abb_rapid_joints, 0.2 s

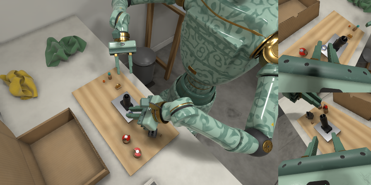R joints 73 53 -61 120 -114 56 -18, 519 -91 137, 37 73 -57, 89 -45 0, 40. L joints 67 35 -46 103 -133 76 -25, 598 81 127, 45 -64 -63, -82 -57 0, 18. Torso joints 260. Base. Camera 729 306 697, -31 -42 -85, -83 56 2
T_ROB_R: MoveAbsJ [73.4,53.1,-60.9,119.6,-113.8,55.9,-17.5], vmax, fine, tool0;
T_ROB_R: g_MoveTo 40.5;
T_ROB_L: MoveAbsJ [66.6,35.4,-46.2,103.5,-132.8,76.4,-25.1], vmax, fine, tool0;
T_ROB_L: g_MoveTo 17.8;
Set_torso [260.0];
Set_base [0.0,0.0,0.0];

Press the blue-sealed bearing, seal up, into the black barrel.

T_ROB_R: MoveAbsJ [73.3,53.1,-60.9,119.5,-113.9,55.8,-17.6], vmax, fine, tool0;
T_ROB_L: MoveAbsJ [68.0,34.2,-47.8,110.4,-137.6,79.6,-17.4], vmax, fine, tool0;
T_ROB_L: g_MoveTo 12.8;
